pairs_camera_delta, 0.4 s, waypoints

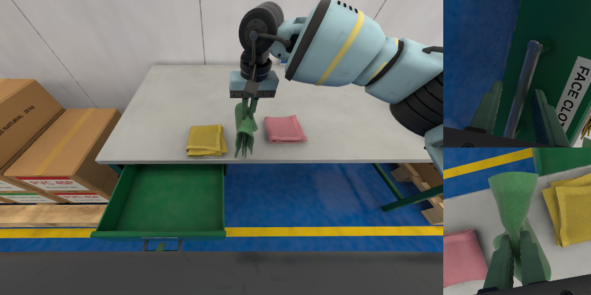R 76 -97 449, 0 62 79, -100 1 0, 9. L -187 329 474, 0 -37 93, -2 -93 -37, 34. Base. Head 0 52. Camera 1265, 0 -62 -79

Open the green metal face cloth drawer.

R: position x=-1 y=+0 z=+0 rotation rx=+0.0 ry=+0.3 rz=-0.3 grip=-4 | L: position x=-7 y=+9 z=-12 rotation rx=+1.1 ry=+6.2 rz=+7.6 | base forward=+0 left=+0 turn_left=+0.0 | head pan=+0.7 tilt=+0.0
